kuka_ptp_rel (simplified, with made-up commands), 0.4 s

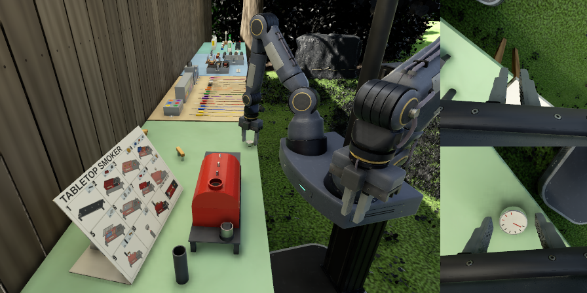R joints 38 25 -25 131 4 9 -102, 195 -430 32, 0 0 -100, -62 79 0, 59. L joints 17 -12 -7 114 -21 71 2, 272 387 298, 0 0 -100, -34 94 0, 16. Torso joints 575. Base. Camera 618 729 675, -20 -85 -48, -97 23 -1

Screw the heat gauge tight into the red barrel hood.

R: PTP_REL {A1 1.90, A2 1.82, A3 1.69, A4 -0.40, A5 0.38, A6 -1.54, A7 -0.37}
R: GRIP(28.5)
